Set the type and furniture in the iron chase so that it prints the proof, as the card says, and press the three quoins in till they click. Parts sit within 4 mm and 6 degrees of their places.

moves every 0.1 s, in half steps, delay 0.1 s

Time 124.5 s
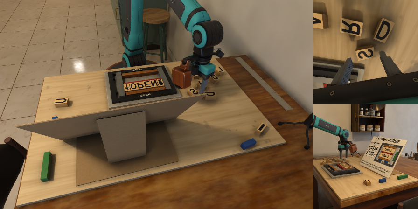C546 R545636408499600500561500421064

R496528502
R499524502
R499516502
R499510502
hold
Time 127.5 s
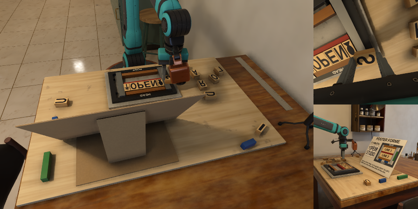C546 R517629414500600500599500513047

R394498527500390500500
R395496525499390502500
R397498527499390502500
R397498527499390502500
R397498527500390500500
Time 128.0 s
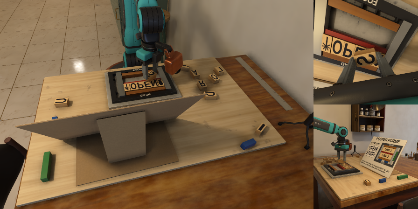C546 R495629419500600500562500579047

R397498527502392501500
R402498526502398501500
R419502521502414501500
R439506517502436501500
R464508510499460502500
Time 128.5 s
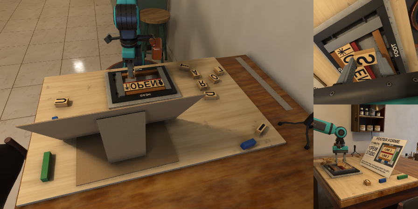C546 R475629423501600500493500600047

R482510507
hold
R499504502500498500500
hold
hold
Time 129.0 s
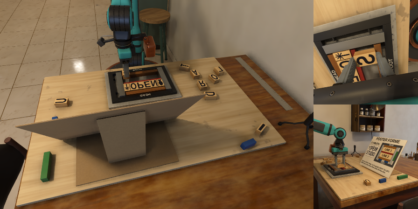C546 R471631424500600500475500597047

hold
R502508501
R502516501
R502526501
R499528502
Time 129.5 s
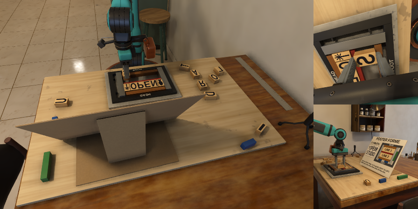C546 R471633424500600500475500597047

R499526502
R497522500
R496516502
R496510502
hold
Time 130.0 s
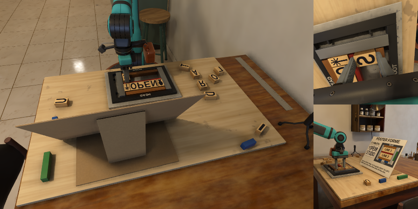C546 R470638424500600500475500597047

hold
hold
R499498502500500497510
R499498502500500497505
hold
hold
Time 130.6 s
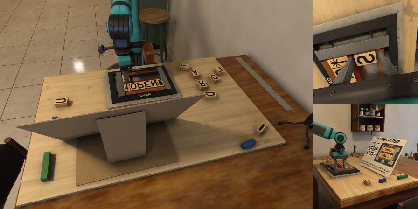C546 R470638424501600500475500597052

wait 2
R502490501
R502480501
R503470502499502502500
R508466506500508500500
R529474515500524500500
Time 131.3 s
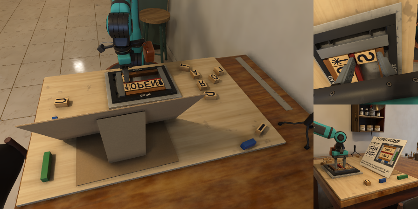C546 R470636424501600500475501597052

R552482524500544500512
R580492536502568501500
R600496546500588500500
R616498553500600500500
R620498557500606500500
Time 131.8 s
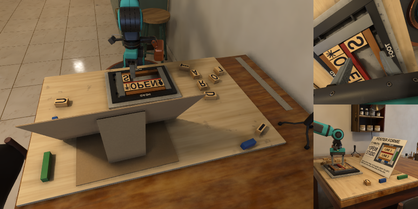C546 R481633429500600500509500600064

R623498556500606500500
R625498557500608497500
R625498557500608497500
R625498557500608497500
R625498557501608498500
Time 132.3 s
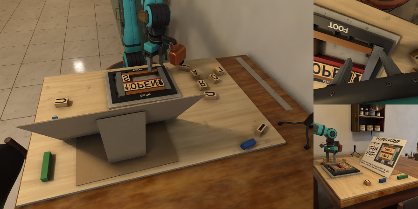C546 R506633441499600499574501567064

R625498557501606498500
R623498556500604497500
R616500553500600497500
R597500544500584497500
R575502534501564498500
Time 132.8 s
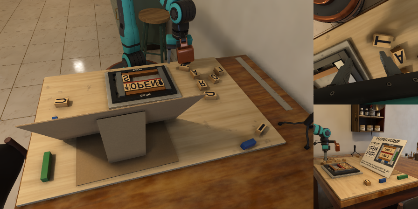C546 R530633452499600499600501499064

R546506522501540498500
R523508513
hold
hold
hold
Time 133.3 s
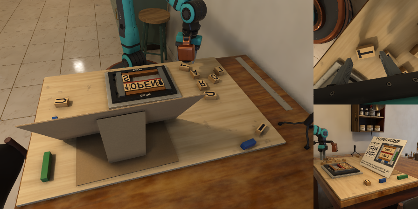C546 R540634456500600500595500469064

hold
R499510502
R499522502
R499530502
R500532503
R499530504
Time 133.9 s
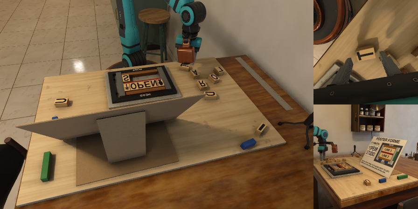C546 R540637456500600500595500469064

R499524504
R499516502
R499510502
hold
hold
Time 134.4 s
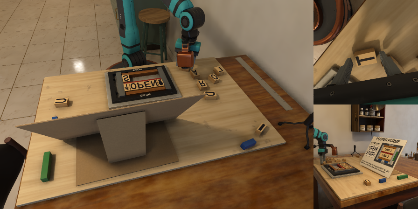C546 R540642457500600500595500469064

hold
R499498502500500500468
hold
hold
hold
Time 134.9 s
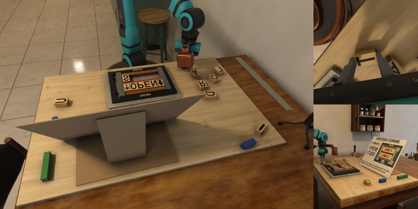C546 R540643457500600500595500469047

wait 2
R499488502
R499476502
R499458502500498500500
R494444501500496500500
R482438494500482500500
R464440485500466500500
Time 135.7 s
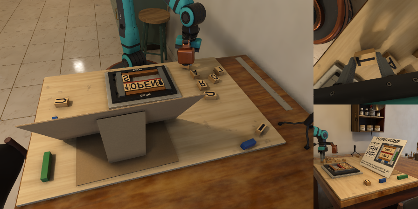C546 R540636456500600500596500471047

R438454473500440500500
R415468463500420500500
R398482455499402502500
R389490451499394502500
R385496450497390500500
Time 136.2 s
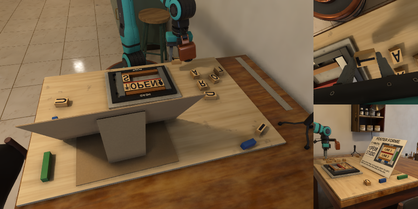C546 R526629449500600500598500519047

R383498449500388500500
R383500449499388502500
R386500448499388502500
R386500448499388502500
R386498448499390502500
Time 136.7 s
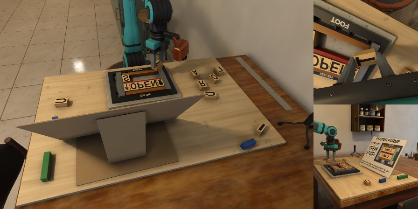C546 R503629438501600500556499583047

R388498449499392502500
R392498453499398502500
R409502461499414502500
R432506471500434503500
R459510481500460503500
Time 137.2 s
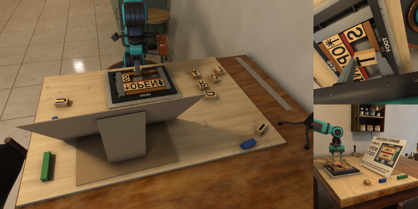C546 R482629428501600500488500599047

R479512491500478503500
hold
hold
hold
hold
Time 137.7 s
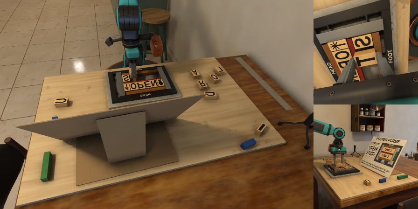C546 R478631426500600500475500597047

R500508500
R500518500
R500526503
R500528503
R499526502
R497522500
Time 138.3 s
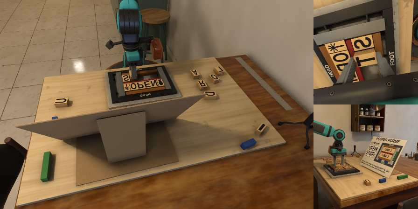C546 R478635426500600500475500597047

R496516499
R496510502
hold
hold
hold
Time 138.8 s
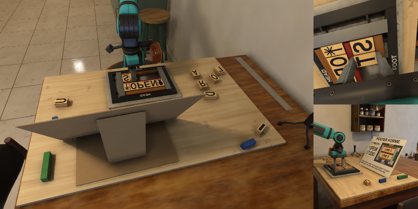C546 R477638426500600500475500597047

R500498500500500500510
R500498500500500500505
hold
hold
hold
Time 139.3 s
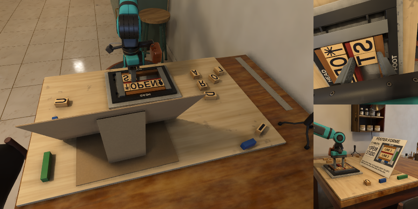C546 R477638426500600500475500597052

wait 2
R500490503
R499480502
R497470500500504500500
R490466497500508500500
R468474486500524500500
R441482472500542500512
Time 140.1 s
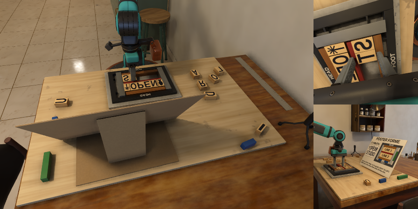C546 R477635426500600500476500597052

R407492454500564500500
R384496441500582500500
R367498434500592500500
R361498429499598502500
R358498429499600502500
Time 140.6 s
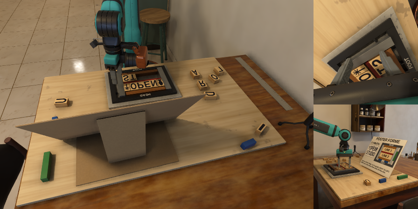C546 R460633416501600501520499598064

R358498429499602502500
R357498431499602502500
R356498428500600503500
R359498430500598503500
R367500434500592503500
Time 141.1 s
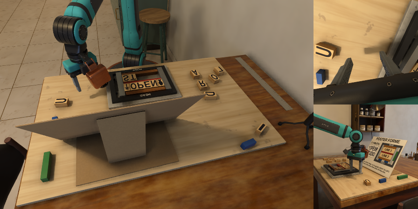C546 R431633401501600500579499561064

R388502445499578504500
R416504458498560503500
R449504474498536503500
R477506487499518502500
R491504496
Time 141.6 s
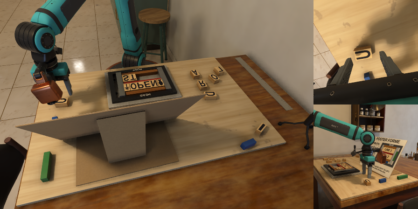C546 R410634390501600500599499514064

hold
hold
hold
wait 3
R504496501
hold
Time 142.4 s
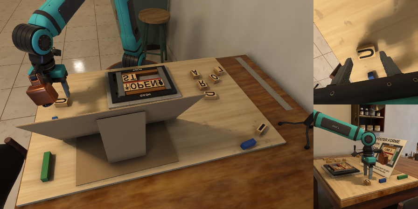C546 R409635389500600500599500511064

hold
R503498502
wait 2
R500508503
R500520503
R500530503
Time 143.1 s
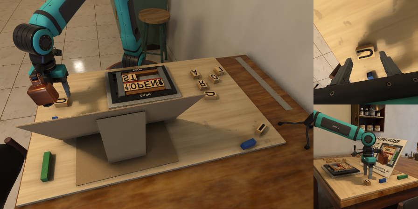C546 R409635389500600500599500511064

R502532501
R502528501
R503524502
R502516501
R502508501
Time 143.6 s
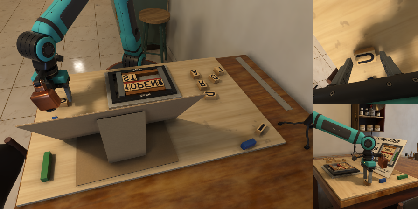C546 R409641389500600500599500511064

hold
hold
R500498503500500500468
hold
hold
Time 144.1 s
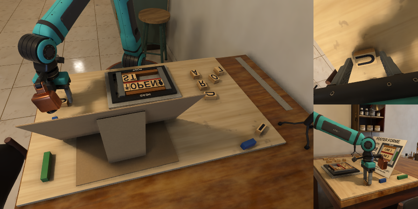C546 R409642389500600500599500511057

hold
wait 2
R502488501
R503476502
R503458502
R508444503500498500500
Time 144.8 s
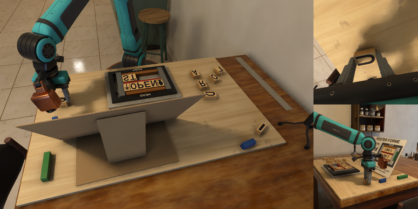C546 R409641389500600500599500511047

R522438511500486500500
R546440522500472500500
R576452538500452500500
R606466553500434500500
R627482562500422500500
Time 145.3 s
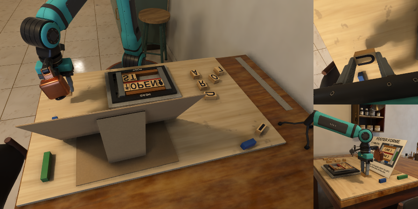C546 R417630393500600500596500528047

R637492567500416500500
R641496570501412498500
R642498571501410498500
R642498571501410498500
R642498571501410498500
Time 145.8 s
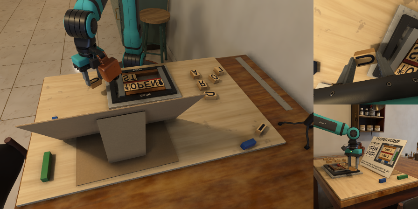C546 R444629407499600500563501578047

R642498571500410497500
R641498570500412497500
R638500570501414498500
R631500565501418498500
R609502555501430498500
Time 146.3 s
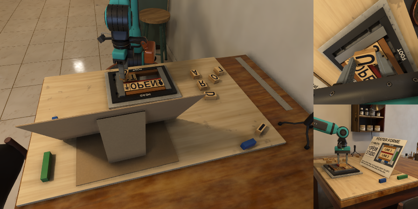C546 R472629421499600499505501600047

R583506543502446497500
R551510526501468498500
R527512513501484498500
R511510506
hold
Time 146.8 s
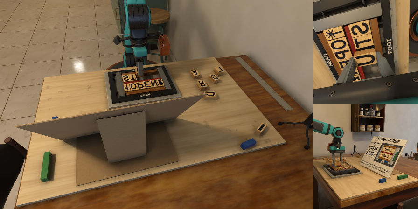C546 R486630428500600500476500597047

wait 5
R498498503
hold
hold
hold
hold
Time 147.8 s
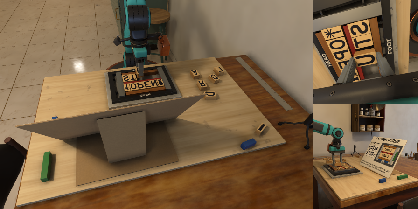C546 R486631428500600500475500597047

R499506502
R499514502
R499524502
R499528502
R499526502
R497524500
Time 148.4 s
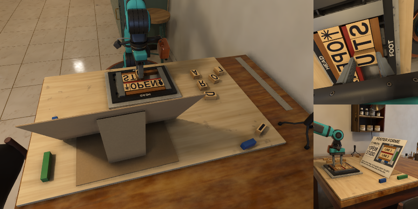C546 R485635428500600500475500597047

R497516500
R497510500
hold
R499502502
R499500502
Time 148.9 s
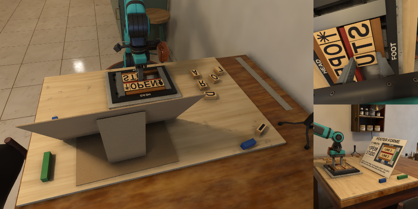C546 R485638428500600500475500597047

hold
hold
R500498503500500500510
R500498503500500500505
hold
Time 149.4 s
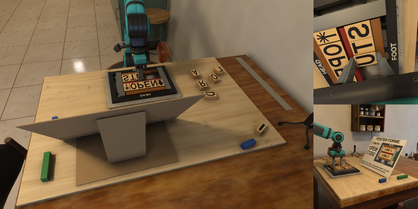C546 R485638428500600500475500597054

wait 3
R499488502
R499480502
R503470500500502500500
R511466498500506500500
R536472490500522500500
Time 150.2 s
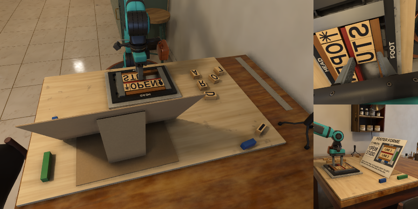C546 R485635428500600500476500597052

R566482480500542500512
R603492468500566500500
R630496458498584499500
R648498455498596499500
R655498452498602499500
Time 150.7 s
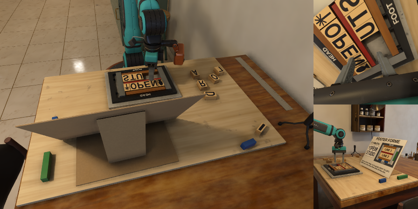C546 R502633422500600500514500599052

R658498452498604499500
R659498453498604499500
R660498451498604499500
R659498450500604497500
R656498451500602497500
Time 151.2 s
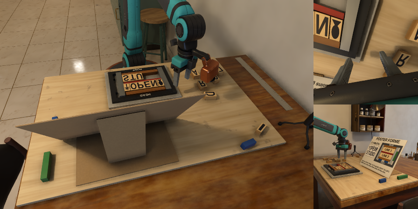C546 R534633413499600500576501565064

R648500455500598497500
R624500463498580499500
R592502472498562499500
R555504484498538499500
R528506493
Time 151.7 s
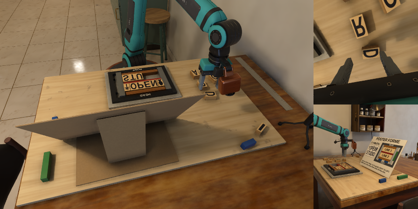C546 R560633405499600500599501511064

hold
hold
R499500502
hold
hold
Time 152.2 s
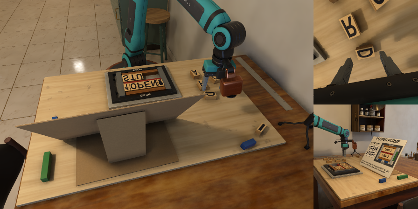C546 R563634404500600500600500506064

hold
hold
hold
R496496502
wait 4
R499508502
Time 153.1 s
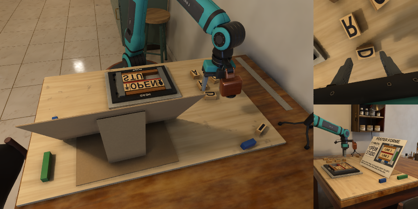C546 R562634404500600500600500506064

R499520502
R499530502
R499532502
R498528503
R498522503
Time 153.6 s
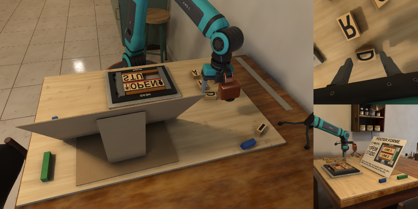C546 R562639404500600500600500506064

R498514503
R499508502
hold
hold
R499498502500500500468
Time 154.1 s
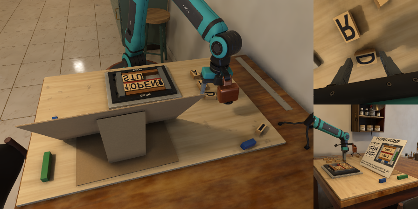C546 R562642404500600500600500506064

hold
hold
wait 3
R499488502
R499476502
R496458502
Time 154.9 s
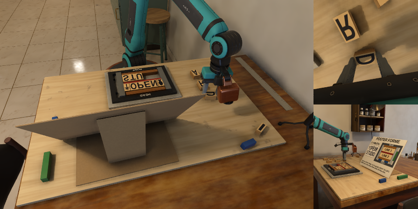C546 R562642404500600500600500506047

R492444504500496500500
R476438512500484500500
R454440520500468500500
R419452534500442500500
R389466543500422500500
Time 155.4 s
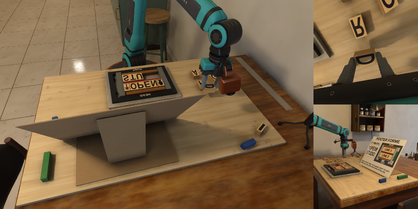C546 R558632406500600500599500517047

R367482552500406500500
R356490556500398500500
R352496558500394500500
R351496560500392500500
R351498560502392501500
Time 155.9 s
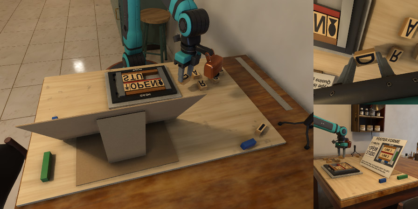C546 R531629416501600500567500575047

R351498560500392503500
R355498558500394503500
R362498556499398502500
R385500545500416500500
R412506536502436501500
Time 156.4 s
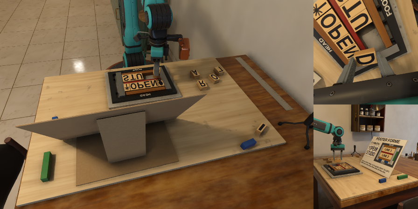C546 R502629427501600500498500600047

R446510522500462503500
R472512511500480503500
R489508504
hold
hold
